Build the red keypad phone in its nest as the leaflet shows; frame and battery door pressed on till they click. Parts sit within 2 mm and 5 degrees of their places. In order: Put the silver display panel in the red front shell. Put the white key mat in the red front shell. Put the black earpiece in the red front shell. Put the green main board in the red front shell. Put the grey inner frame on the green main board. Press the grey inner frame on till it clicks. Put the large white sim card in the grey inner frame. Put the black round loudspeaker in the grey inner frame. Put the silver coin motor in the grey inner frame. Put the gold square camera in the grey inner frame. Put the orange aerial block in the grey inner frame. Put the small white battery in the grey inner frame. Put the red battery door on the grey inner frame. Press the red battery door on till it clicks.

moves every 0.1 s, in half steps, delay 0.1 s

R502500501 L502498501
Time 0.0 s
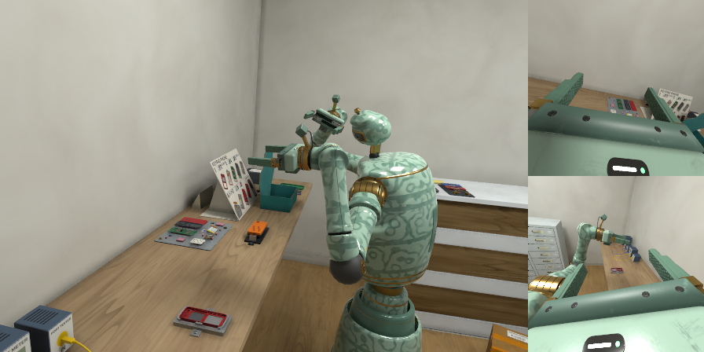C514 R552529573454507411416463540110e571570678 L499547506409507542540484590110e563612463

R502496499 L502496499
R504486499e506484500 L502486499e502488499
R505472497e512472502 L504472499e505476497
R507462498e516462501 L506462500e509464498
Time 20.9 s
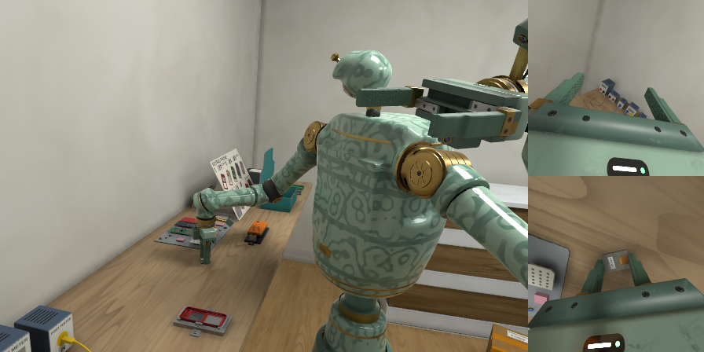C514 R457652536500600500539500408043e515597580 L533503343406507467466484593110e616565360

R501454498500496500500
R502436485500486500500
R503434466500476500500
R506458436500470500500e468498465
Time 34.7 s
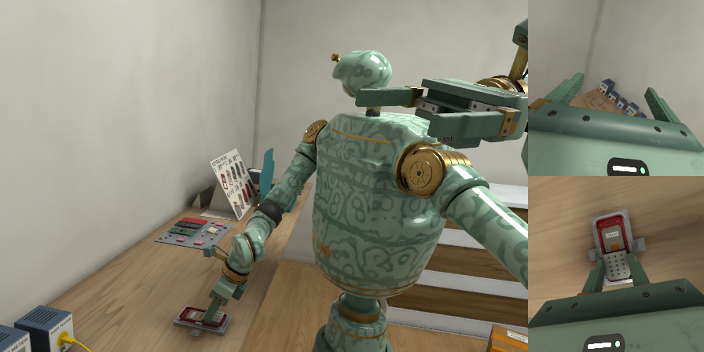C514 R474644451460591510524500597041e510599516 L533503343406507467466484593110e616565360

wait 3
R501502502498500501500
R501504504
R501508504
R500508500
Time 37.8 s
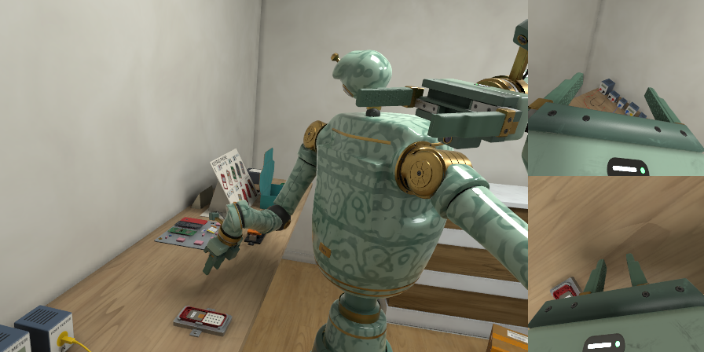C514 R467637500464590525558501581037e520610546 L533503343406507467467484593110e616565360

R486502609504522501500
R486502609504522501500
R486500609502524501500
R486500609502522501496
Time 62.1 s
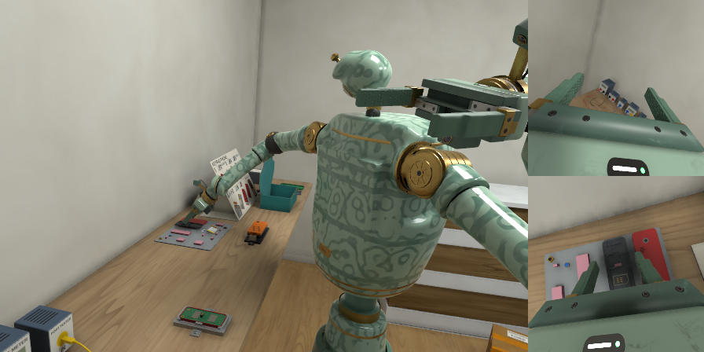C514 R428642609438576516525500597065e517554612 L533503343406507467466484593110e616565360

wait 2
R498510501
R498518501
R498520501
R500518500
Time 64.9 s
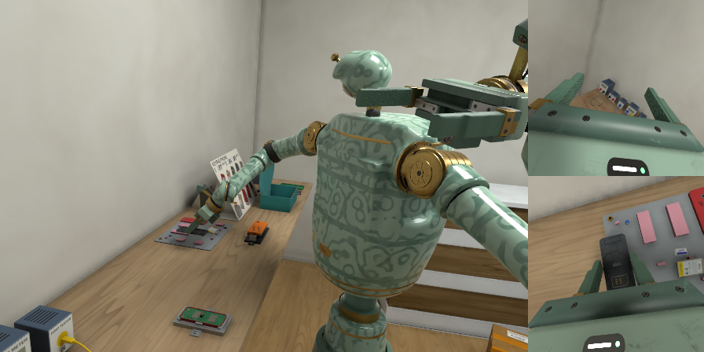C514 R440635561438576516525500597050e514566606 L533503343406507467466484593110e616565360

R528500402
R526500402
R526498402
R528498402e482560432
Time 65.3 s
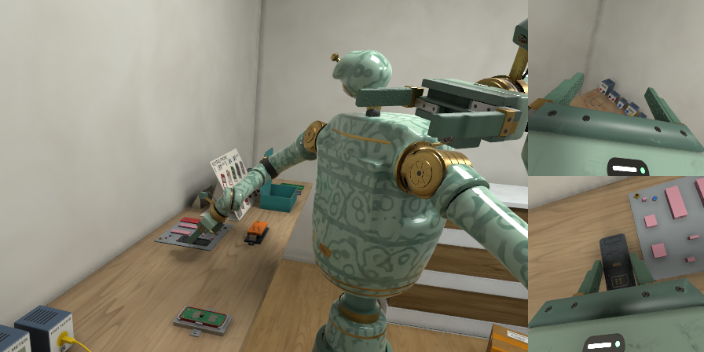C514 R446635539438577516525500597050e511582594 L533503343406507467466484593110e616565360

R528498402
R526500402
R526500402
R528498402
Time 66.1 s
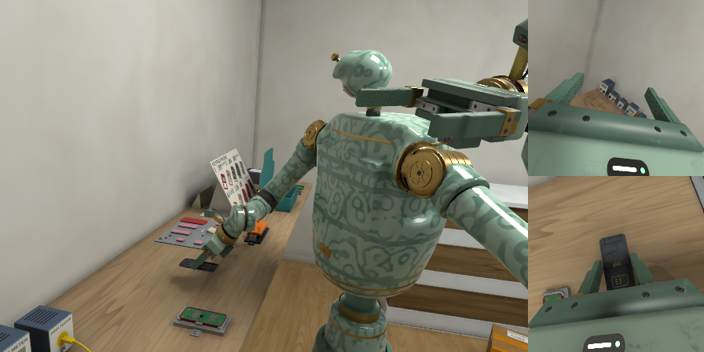C514 R458635495438577516525500597050e509603555 L533503343406507467466484593110e616565360

R527498400
R528498402
R526498402
R526498402
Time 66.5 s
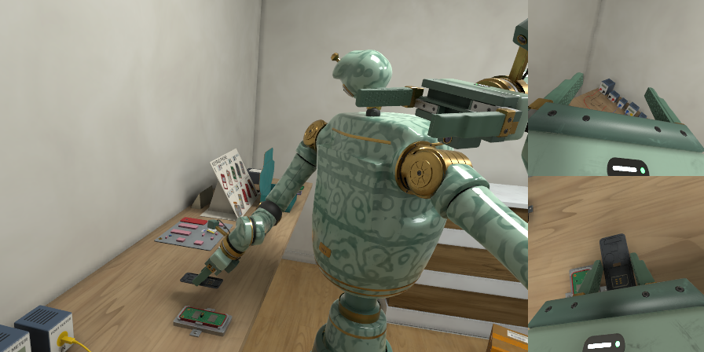C514 R463635475438576517525500597050e511605539 L533503343406507467466484593110e616565360

R526500404
R525512415
R519524433
R511534464
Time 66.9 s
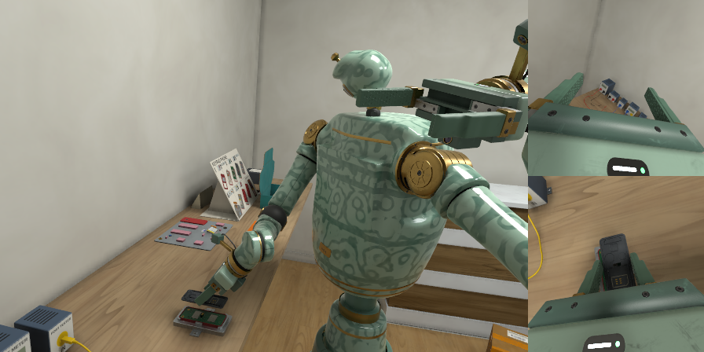C514 R468638454437576517525499597050e514602516 L533503343406507467466484593110e616565360

R503538489e490492494
R501524502
R499508504
hold
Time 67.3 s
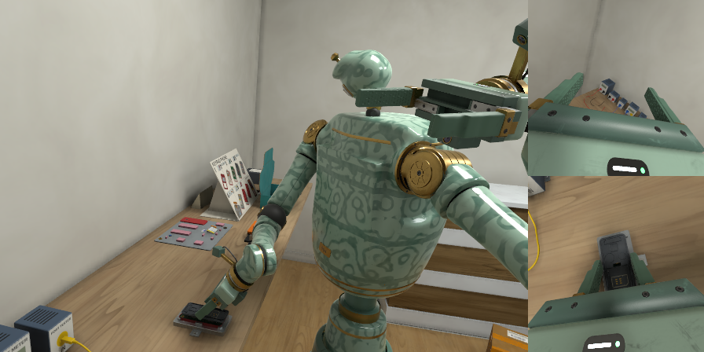C514 R469643453437576516525500597050e513601515 L533503343406507467466484593110e616565360

hold
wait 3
R496500501
R492502502
R492502502
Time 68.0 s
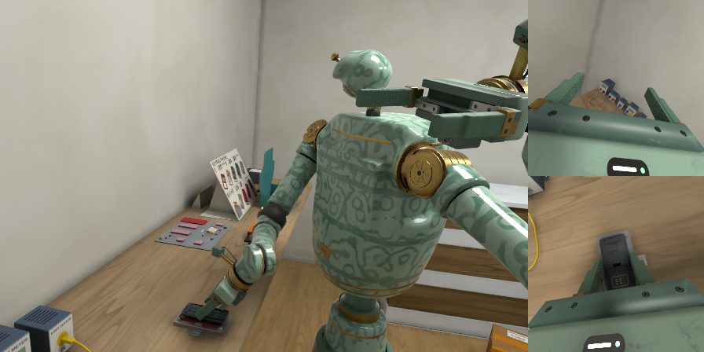C514 R468643453438576516525500597050e513600515 L533503343406507467466484593110e616565360

hold
R500500500
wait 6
R502500499
hold
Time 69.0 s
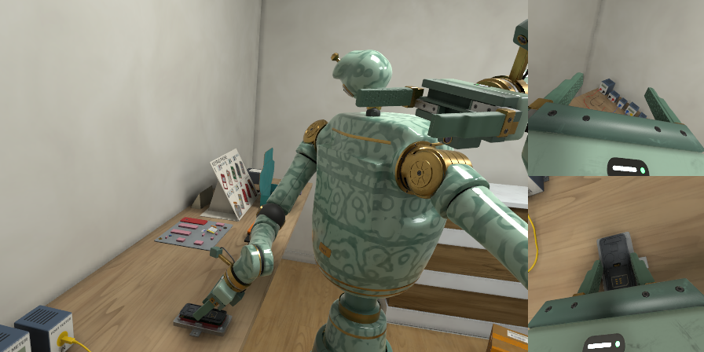C514 R467644453438576516525500597050e512600515 L533503343406507467466484593110e616565360

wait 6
R499500502
hold
hold
hold
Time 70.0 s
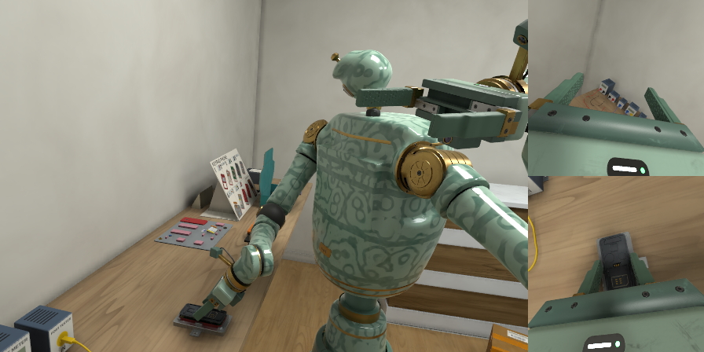C514 R467644453438576516525500597050e512600515 L533503343406507467466484593110e616565360

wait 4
R501498498
hold
hold
R501500502
hold
hold
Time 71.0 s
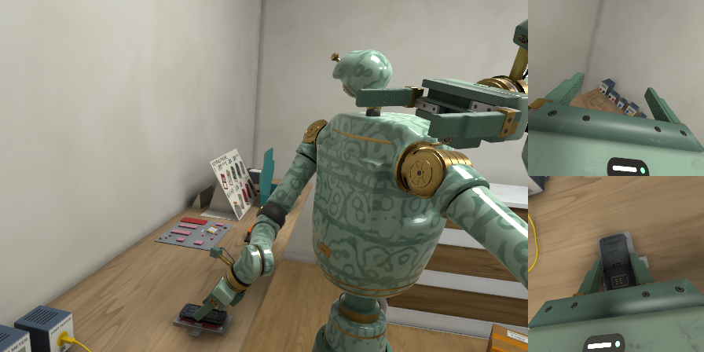C514 R467644453438576516525500597050e512600515 L533503343406507467466484593110e616565360

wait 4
R500500500
R500502500
R500502500
R501502502
R501504502
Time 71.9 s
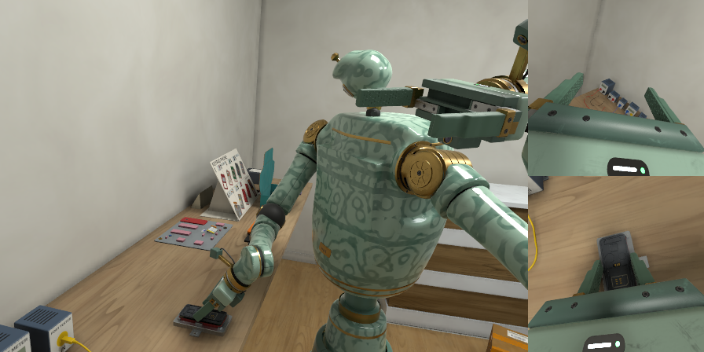C514 R467644453438576516525500597050e512600515 L533503343406507467466484593110e616565360

R500504500
R500502500
R500502500
R501504502
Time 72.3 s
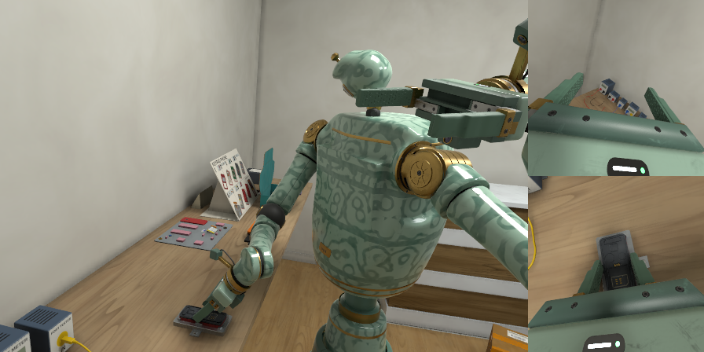C514 R467645453437576516525500597050e512600515 L533503343406507467466484593110e616565360

R500500500
hold
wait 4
R501500502500500500510
R501500502500500500506
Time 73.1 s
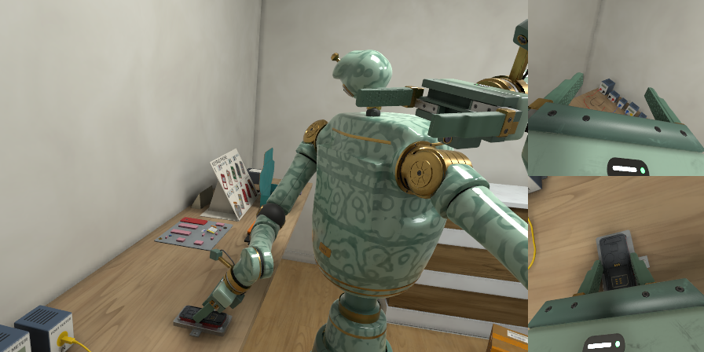C514 R467645453438576516525500597060e512600515 L533503343406507467466484593110e616565360

hold
R500498500
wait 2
R500490500
R501484502
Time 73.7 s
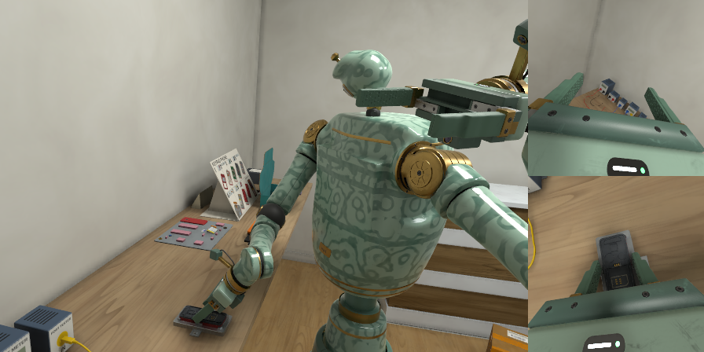C514 R467645453438576516525500597056e512600515 L533503343406507467466484593110e616565360

R501488502
R501496502500500500485
R500500500
R500502500
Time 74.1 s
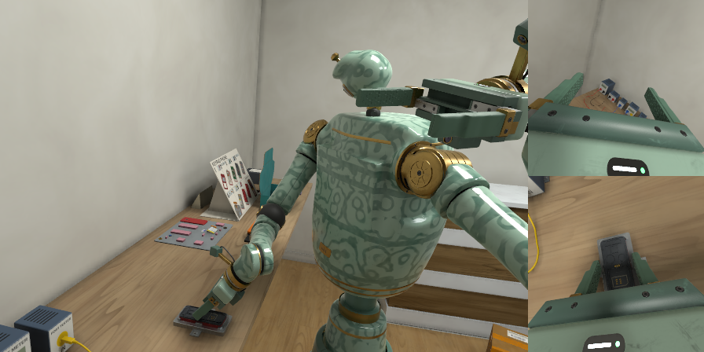C514 R467643453438576516525500597041e512600515 L533503343406507467466484593110e616565360

hold
hold
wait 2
R500502500
R500508500
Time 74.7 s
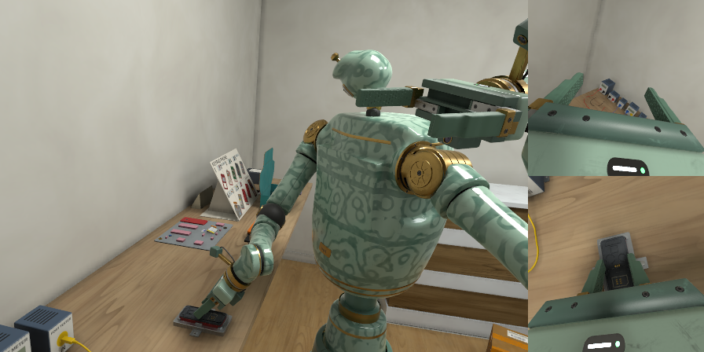C514 R467644453438576516525500597041e512600515 L533503343406507467466484593110e616565360

R501512502
R501514502
R501520502
R501524502
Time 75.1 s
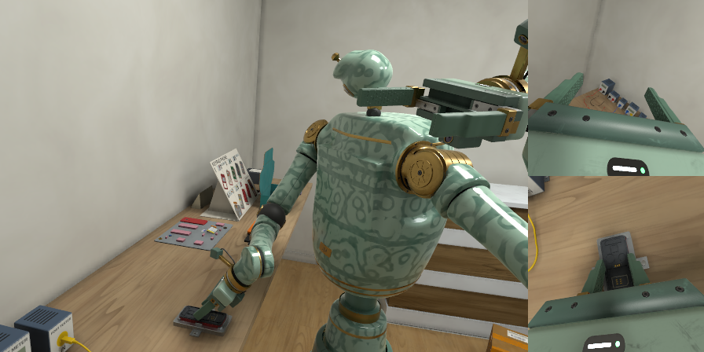C514 R467644453436575516525500597041e512600515 L534503344406507467466484593110e616565360

R501528502
R501528502
R501530502
R501532502
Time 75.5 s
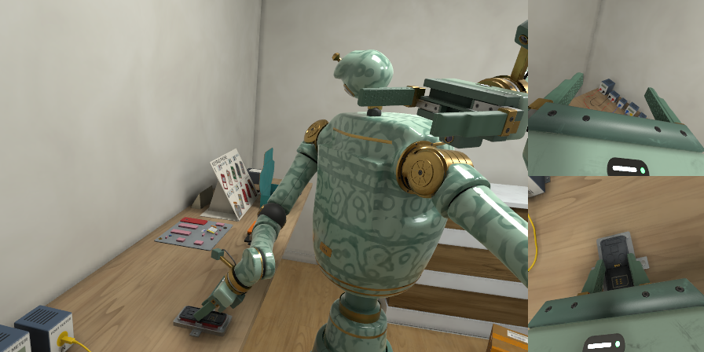C514 R467645453435574517525500597041e513600515 L534503344406506467466484593110e616565360

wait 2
R501510502
R499488502
R499470502
R499458502
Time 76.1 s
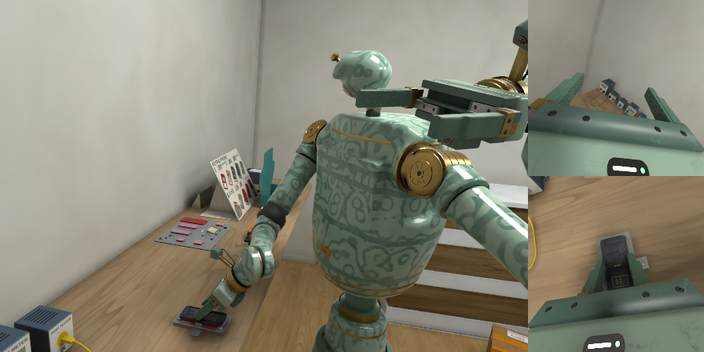C514 R467643453437576516525500597041e513601515 L533503343406507467466484593110e616565360

R501474502
R500492500
hold
hold
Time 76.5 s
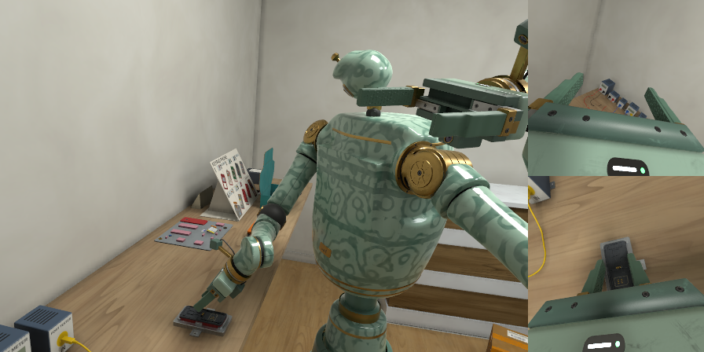C514 R467638453438577516525500597041e513600515 L533503343406507467466484593110e616565360

R499482511499500498500
R497468528499500496500
R493480558498500492500
R488496586499500490500
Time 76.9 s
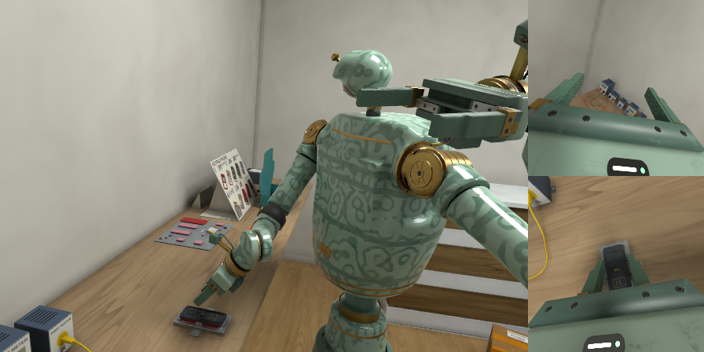C514 R467634457439578515525500597041e513603521 L533503343406507467466484593110e616565360

R484502602499502488500
R484504604496502486500e496514592
R484504604496500486500
R485504606498500486497
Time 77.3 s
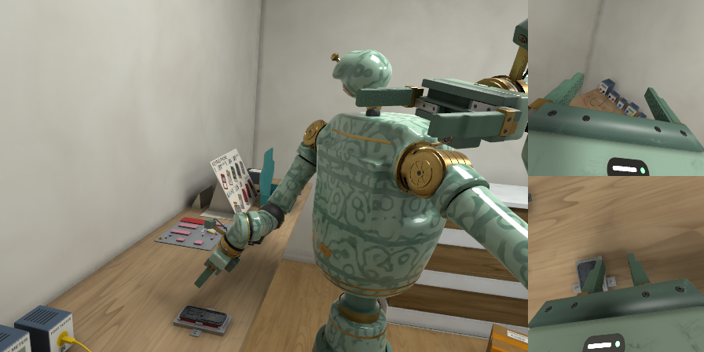C514 R463634479447584514525500597041e512606541 L533503343406507467467484593110e616565360

R485504606498502486500
R484504604496502486500
R484504604496500486500
R486502603499500488500
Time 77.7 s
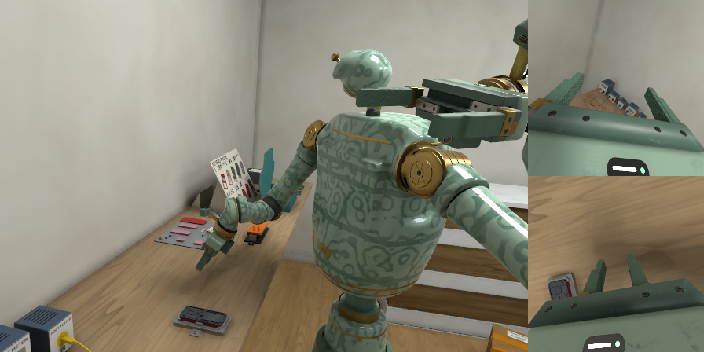C514 R460635502456589511525500597038e513604562 L533503343406507467467484593110e616565360

R486502603498500486500
R486502603496500486500
R484502604496502486500
R485502606498502486500
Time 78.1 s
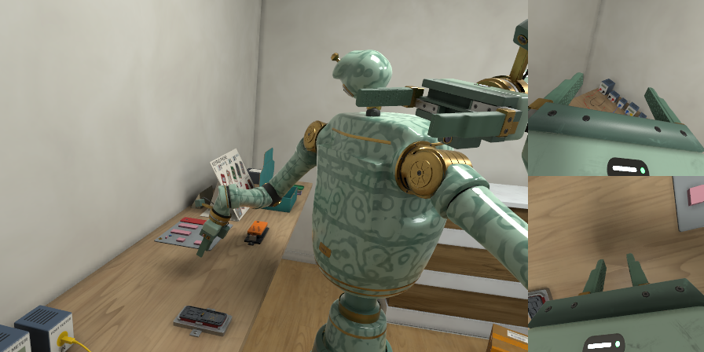C514 R457635525465593509525500597038e514595582 L533503343406507467467484593110e616565360

R486502603498500486500
R486502603496500486497e519452565
R486502603496500486500
R486502603496500486500
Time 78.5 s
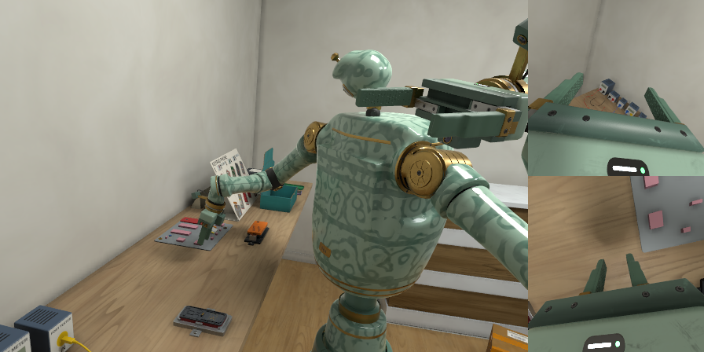C514 R453636548475597507526500597035e518584597 L533503343406507467467484593110e616565360

R484502604497502488500
R486502603499502488500e511460534
R486500603498500486500e509466527
R486500603496500486500e505472519
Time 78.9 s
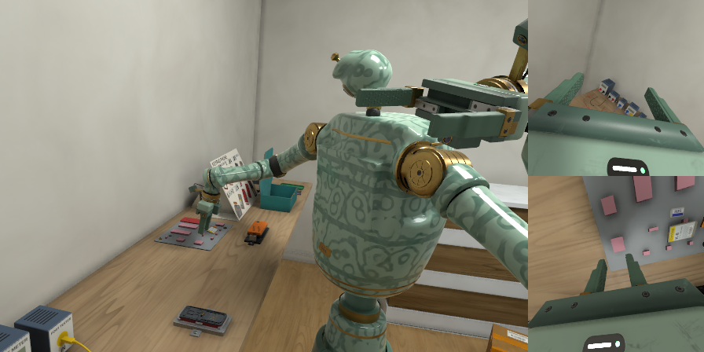C514 R450636570485599504526500597035e520575605 L533503343406507467466484593110e616565360

R486502603497500488500
R486504601497500488500
R487512590498500486500
R490524573499500488500
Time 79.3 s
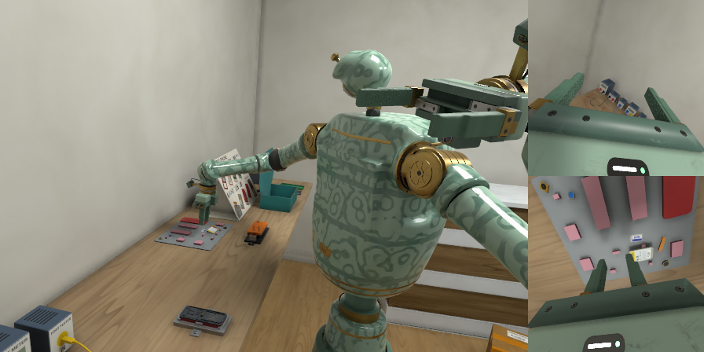C514 R447637593495600501526500596035e519571607 L533503343406507467466484593110e616565360

R494536541500500492500
R499538511
R502524499
hold
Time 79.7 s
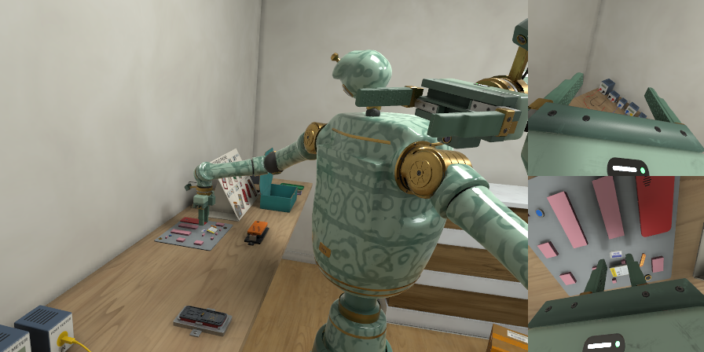C514 R446644600501600500526500596035e517575603 L533503343406507467466484593110e616565360

hold
R499500498
hold
hold
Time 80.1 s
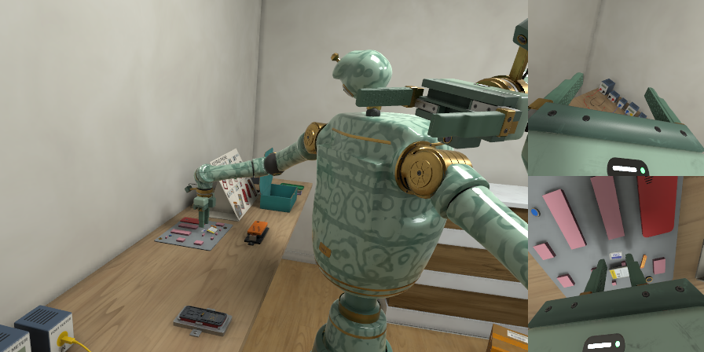C514 R446645600500600501526499596035e517575603 L533503343406507467466484593110e616565360

hold
hold
R500506500
R500512500498502501500
R500516500
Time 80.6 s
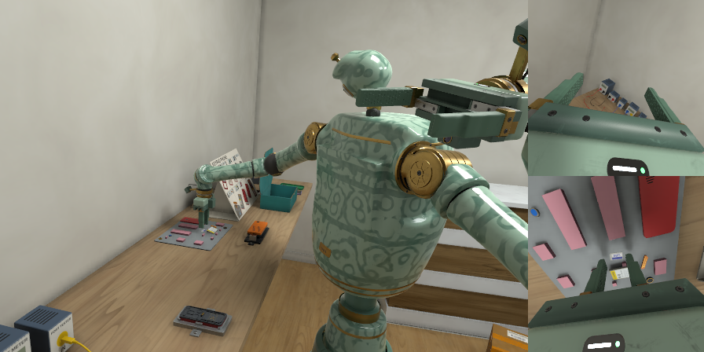C514 R446646600500600500527500596035e517576603 L533503343406507467466484593110e616565360

R500516500
R502514499
R502514499
R500512500
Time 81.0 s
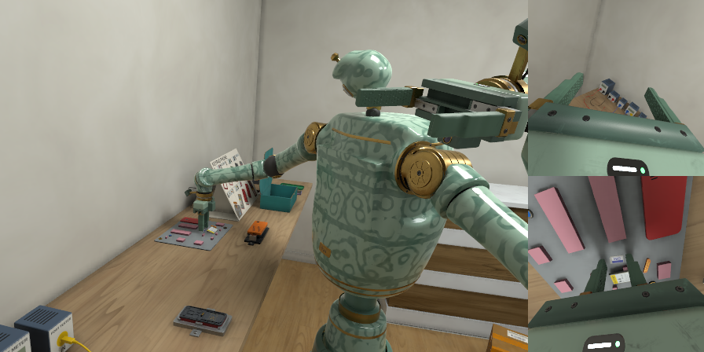C514 R446649600500600500527500596035e517578601 L533503343406507467466484593110e616565360

R500506500
R500502500
hold
hold
hold
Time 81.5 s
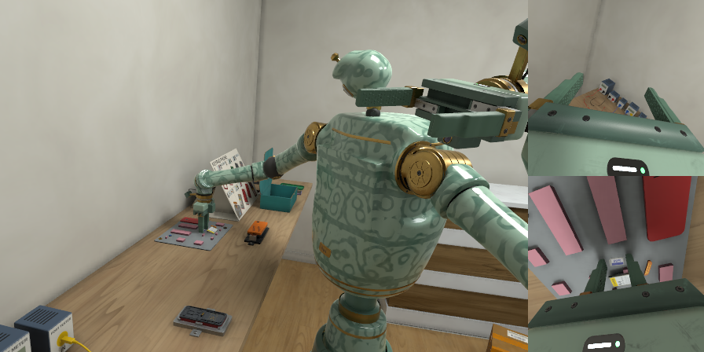C514 R446651600500600500527500596035e516578601 L533503343406507467466484593110e616565360

R500500500
hold
R500502500
hold
R500504500
R502504499500500500493
R502502499
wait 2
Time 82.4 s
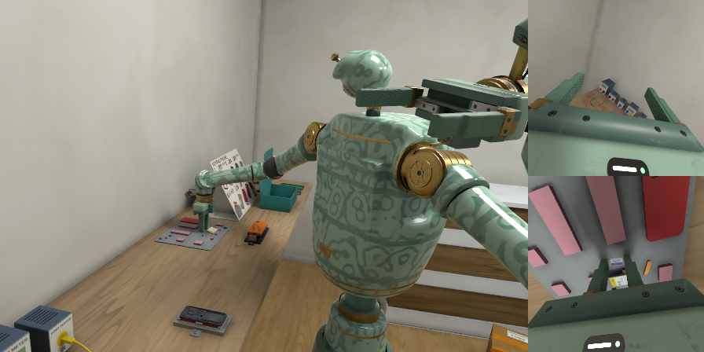C514 R446651600500600500527500596028e517578601 L533503343406507467466484593110e616565360

R499502496
R497502490
R495502481
R493502475
R493502475
